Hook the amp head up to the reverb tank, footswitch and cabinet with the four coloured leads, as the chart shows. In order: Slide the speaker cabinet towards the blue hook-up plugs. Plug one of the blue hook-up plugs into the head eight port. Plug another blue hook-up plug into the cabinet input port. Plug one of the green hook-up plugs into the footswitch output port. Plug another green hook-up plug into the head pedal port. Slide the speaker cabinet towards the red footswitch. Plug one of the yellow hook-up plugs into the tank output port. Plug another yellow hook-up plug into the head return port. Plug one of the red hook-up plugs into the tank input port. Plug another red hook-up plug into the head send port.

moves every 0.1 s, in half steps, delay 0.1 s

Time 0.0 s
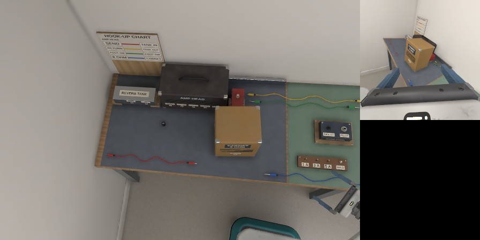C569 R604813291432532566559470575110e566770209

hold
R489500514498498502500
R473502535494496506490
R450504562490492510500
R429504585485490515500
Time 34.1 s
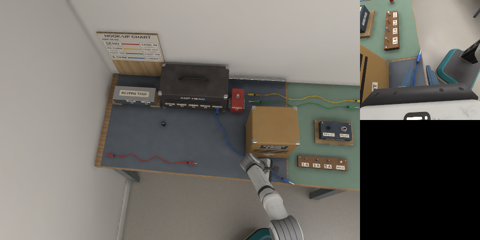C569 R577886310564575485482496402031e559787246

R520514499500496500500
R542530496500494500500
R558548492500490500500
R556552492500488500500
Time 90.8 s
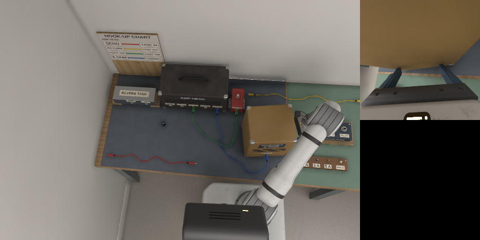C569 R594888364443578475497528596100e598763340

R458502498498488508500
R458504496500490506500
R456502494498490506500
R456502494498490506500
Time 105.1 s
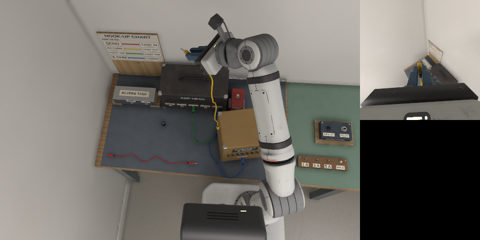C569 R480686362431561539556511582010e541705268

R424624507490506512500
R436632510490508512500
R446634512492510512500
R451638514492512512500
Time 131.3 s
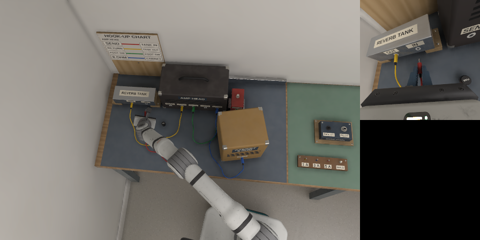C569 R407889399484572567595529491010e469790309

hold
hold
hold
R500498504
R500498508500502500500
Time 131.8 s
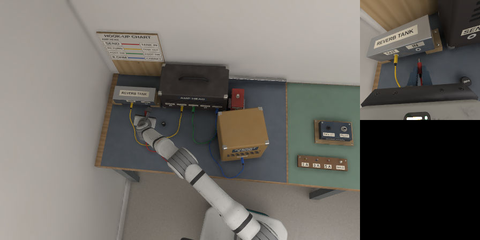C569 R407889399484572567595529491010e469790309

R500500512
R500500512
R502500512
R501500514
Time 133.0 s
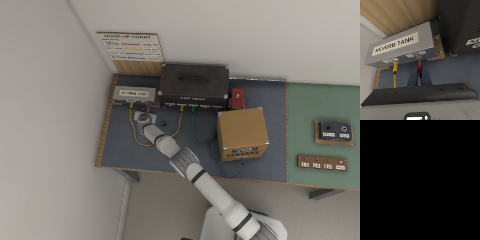C569 R407890407485572568595529491010e471796311

R502500512
R501498514
R503498514
R503498514
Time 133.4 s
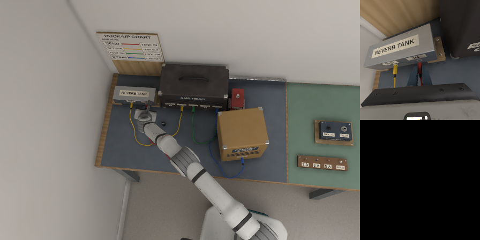C569 R407890409484572567595529491010e471798312

R503498516
R503498520
R503498522
R503498524
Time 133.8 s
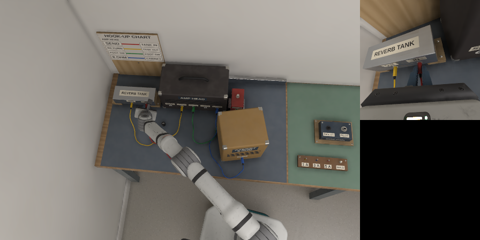C569 R407890410484573567595529491010e472800313

R505498524
R505498528
R500502502500500500500
R500500502502502500500
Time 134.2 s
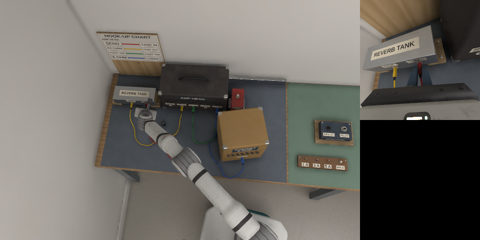C569 R407890411484573566595529491010e472802313

R500500502504502500500
hold
hold
hold
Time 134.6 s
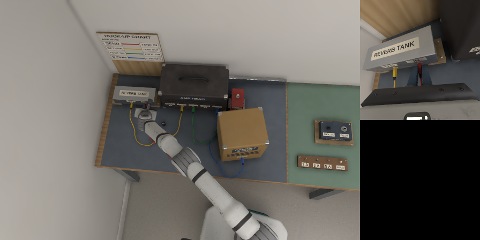C569 R407890411485573567595529490010e472801313

R502498500502500500500
R502498498
hold
hold
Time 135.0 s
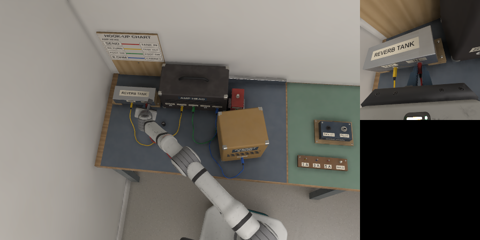C569 R407890411484572567595529491010e472800313

R500498498500500500500
hold
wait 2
R500498500
hold
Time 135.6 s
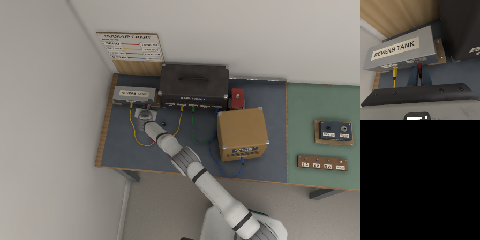C569 R407890411484572567595529491010e472800313

hold
hold
R500498500500500500521
hold
hold
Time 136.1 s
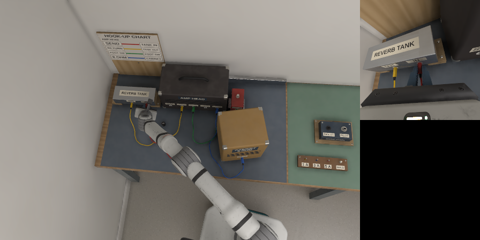C569 R407890411484572567595529491013e472800313

hold
hold
R502490488
R505472472
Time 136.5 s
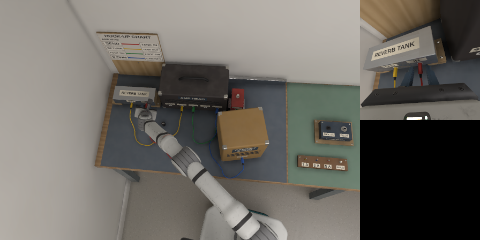C569 R407890411484572567595529491031e472800313

R518456447498510498500
R539454417494528496500
R556468398490546494500
R568484392488558492500
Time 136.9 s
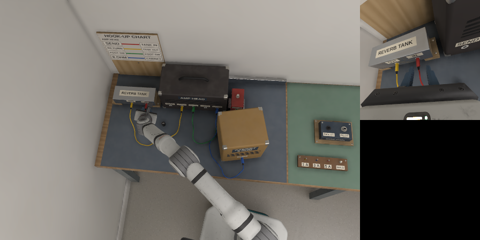C569 R411883401490573567594528483031e471785309

R574500393486564491500
R574506395486566491500
R574508395486566489500
R574510393486566489500
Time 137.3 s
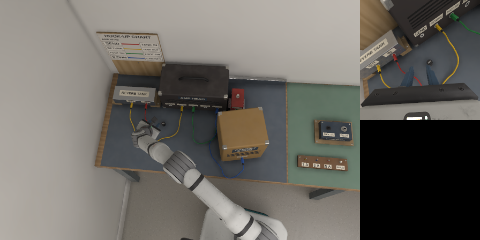C569 R425881380520578560581521445031e467774301

R574514391486568489500
R572514391486568489500
R568514392488568490500
R566512392488566490500
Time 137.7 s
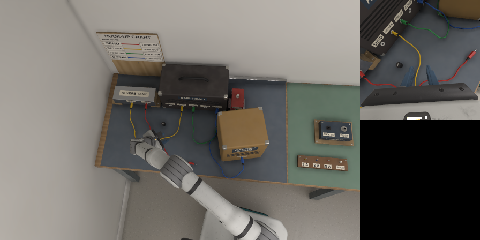C569 R440883360547579538550511414031e465771297

R562512396488564490500
R555510406488560492500
R543508422490552492500
R532506441492540494500
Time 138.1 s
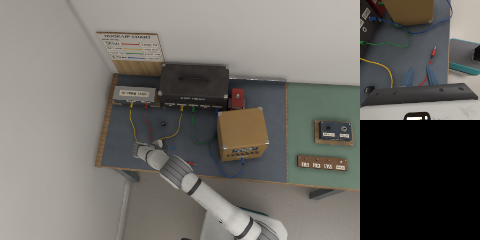C569 R452885340563577509510503401031e465771297

R519504463494524496500
R509502484
hold
R500500500500502500500
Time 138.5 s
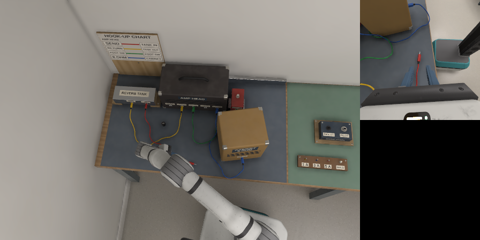C569 R457886331566575495492500400031e466771298

hold
R500500500
R504504500
R522516501500498500500
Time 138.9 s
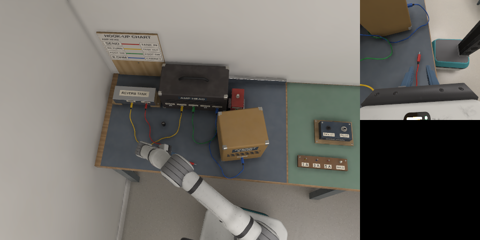C569 R457886331566575494491500400031e466771298

R544532500500496500500
R558546500500494500500
R556550498500494500500
R542544498
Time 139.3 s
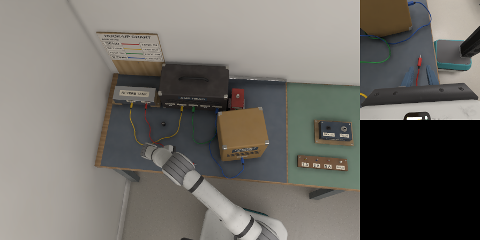C569 R464891332566575496493500400031e467772300

R528532499500498500500
R516524499
R510518498500498500468
R504512498
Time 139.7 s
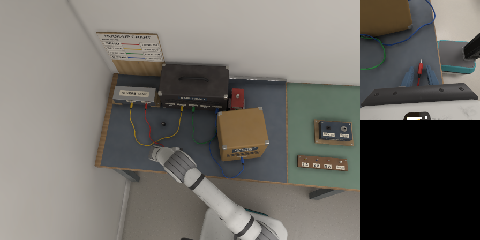C569 R470899331566575497495500400031e468775303

hold
hold
hold
hold
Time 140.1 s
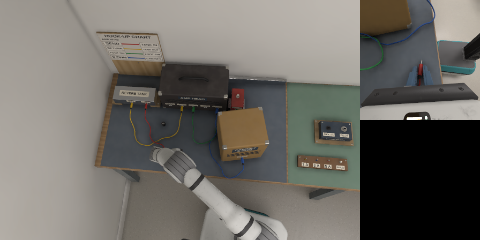C569 R471900331566575497495499400012e468775303

hold
hold
R502474504
R500444510502494502500
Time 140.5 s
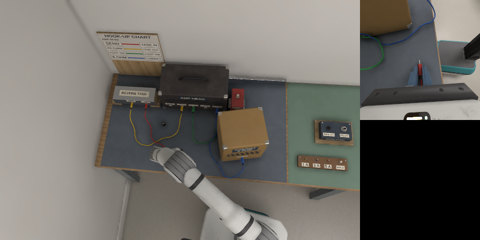C569 R471900331566575497495500400010e468775303

R484426541502472502500
R469432575502446502500
R456450598504430500500
R454468604504426500500
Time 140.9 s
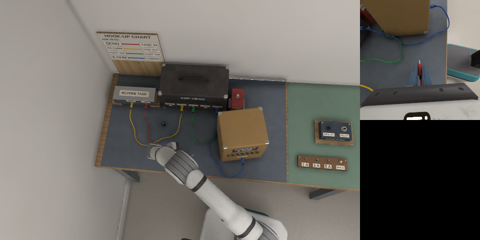C569 R467887341564576513519501402010e470766300

R452480604504426500500
R450488606504424500500
R448496604502424498500
R446504602502424498500
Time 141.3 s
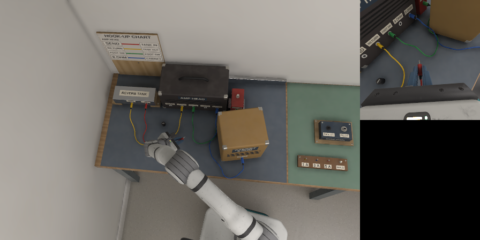C569 R457883362549576544565502424010e471764300

R444512602502424498500
R444518602500426498500
R447524594500430498500
R453528586500438498500
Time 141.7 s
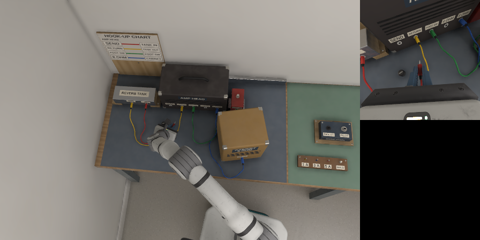C569 R446885382523575562594500465010e474768304

R469522573500456500500
R488512560500478500500
R499502536500492502500
R499500514
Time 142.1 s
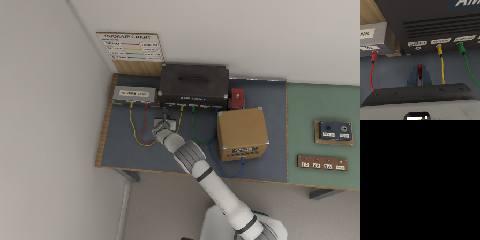C569 R441889395507575565599500490010e477774311

hold
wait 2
R502500504
R502500508
R502500512
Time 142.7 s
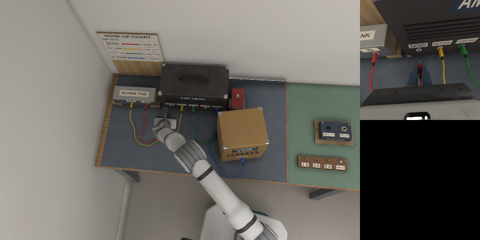C569 R441889396506575565600500490010e478775312

R502500512
R504500512
R504500512
R502500512
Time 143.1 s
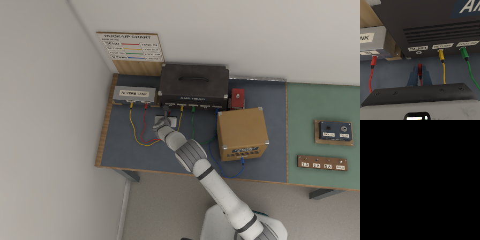C569 R441889399506575565600500490010e478776313

R500500512502500500500
R502500512
R504500512
R504498512
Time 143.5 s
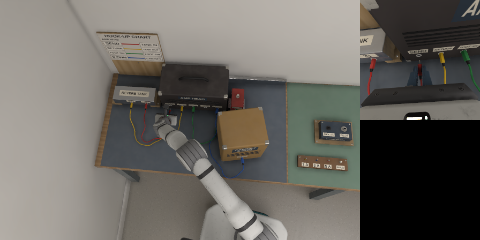C569 R441890401506575566599500490010e479778314

R502498512
R502500512
R502500512
R502500512
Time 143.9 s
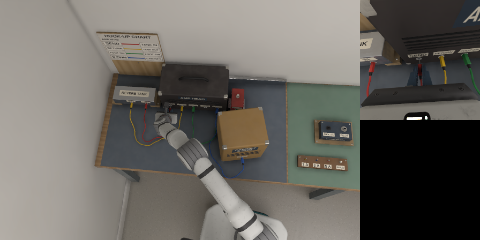C569 R442889404506575566599500490010e480779315

R502498512
R503498514
R505498516
R505498514
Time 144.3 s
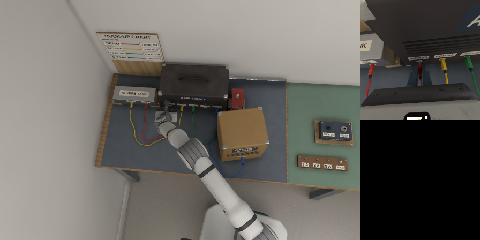C569 R442890406506575566600501491010e480780316

R505498514
R505498518
R505498520
R505498522
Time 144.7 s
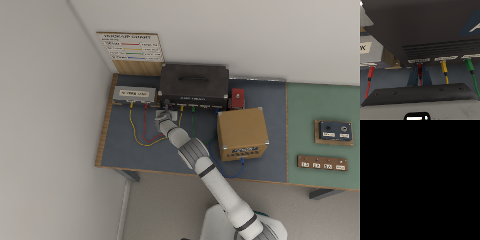C569 R442890408506576565600501491010e481781316

R505498522
R507498528
R500502504500500500500
R502500502502500500500
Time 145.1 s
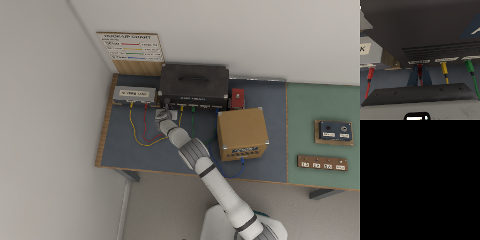C569 R442890408506576564600500491010e481782317

R502500502
hold
hold
hold
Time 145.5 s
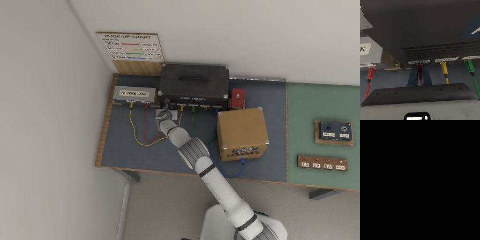C569 R442890408506576565600500491010e481782317

R504498500504502498500
R504498498
hold
R504498498500500500500
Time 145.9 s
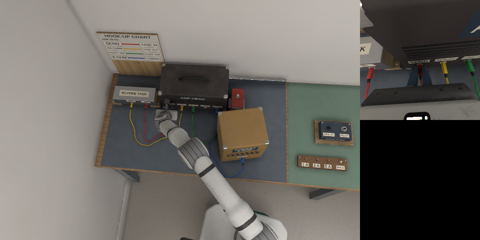C569 R442890408506575566600500491010e481782316

hold
hold
R500498500500500500500
hold
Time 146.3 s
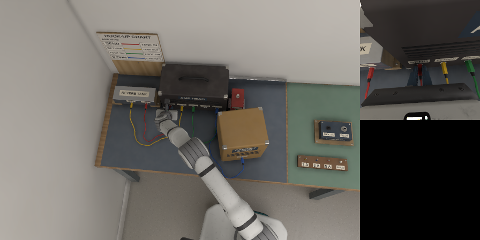C569 R442890408505575566600500491010e481781316

hold
hold
R500498500500500500521
hold
hold
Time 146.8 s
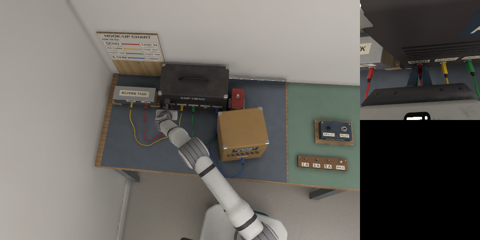C569 R442890408505575566600500491011e481782317

hold
hold
hold
R500500498
R501486486500502500500
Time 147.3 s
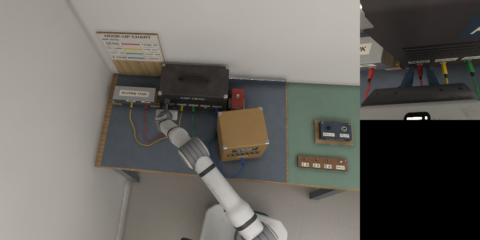C569 R442889408505575566600501491031e481781317

R499468470500502498528
R496444446500500498500
R493430426498496498500
R491428416494492496500
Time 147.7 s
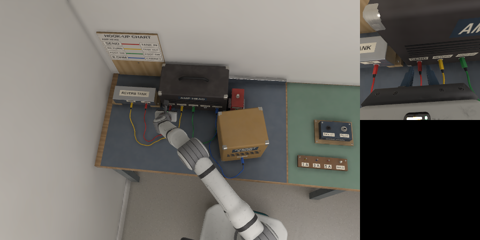C569 R442884403506575566600500491035e480774313

R489438414492488494500
R491458428492488494500
R494472446492490494500
R497486468
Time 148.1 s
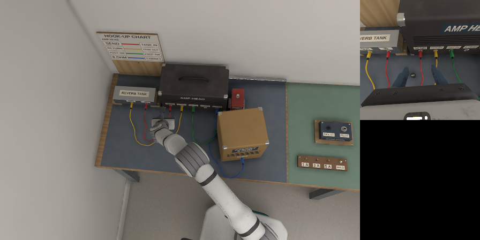C569 R440872387504577563600496498059e480757304

hold
hold
hold
hold
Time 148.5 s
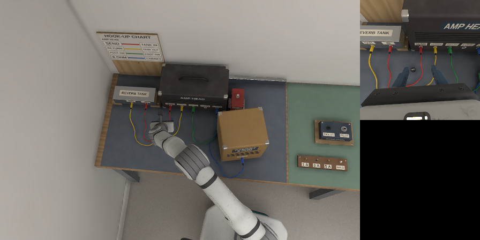C569 R439870383504579562600495500059e480754302

R500498500
hold
hold
hold
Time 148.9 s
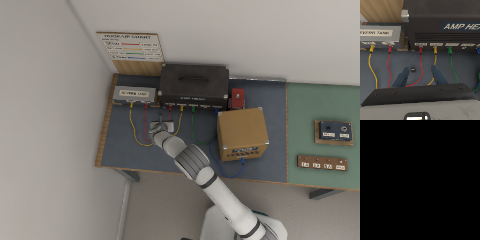C569 R440870383504579562600495500059e480754302

hold
hold
hold
hold
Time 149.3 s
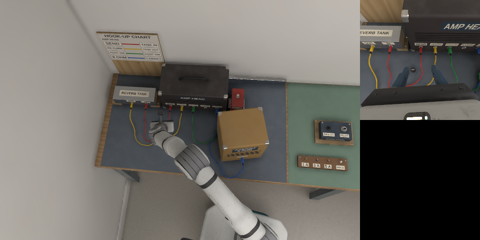C569 R440870383504579562600495500059e480754302

done
